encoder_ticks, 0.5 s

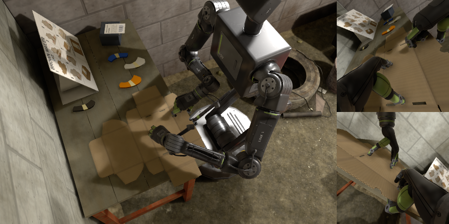R joints 16 16 -79 125 -39 -96 69, 323 12 806, 38 1 -92, 92 3 38, 29, tips 16 17 107, 16 77 107, 6 44 75, -10 40 66, -22 39 60. L joints 38 35 -44 98 76 -72 -33, 442 97 815, -6 -6 -100, -26 96 -4, 96, tips 16 12 122, 21 -105 125, 4 -107 125, -12 -107 121, -28 -102 103. Torso joints 396. Base. Camera 613 589 1995, -18 -45 -87, -91 41 -2
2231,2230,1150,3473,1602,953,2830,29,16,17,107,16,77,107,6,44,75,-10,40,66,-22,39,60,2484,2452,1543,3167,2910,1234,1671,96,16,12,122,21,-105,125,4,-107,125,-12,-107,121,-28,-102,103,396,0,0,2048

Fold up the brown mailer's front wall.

2242,2226,1151,3480,1616,938,2823,29,15,16,107,16,77,107,6,44,74,-10,40,66,-21,39,60,2480,2449,1533,3151,2906,1227,1665,88,12,7,123,21,-105,124,5,-92,128,-12,-107,121,-28,-104,102,395,0,0,2048
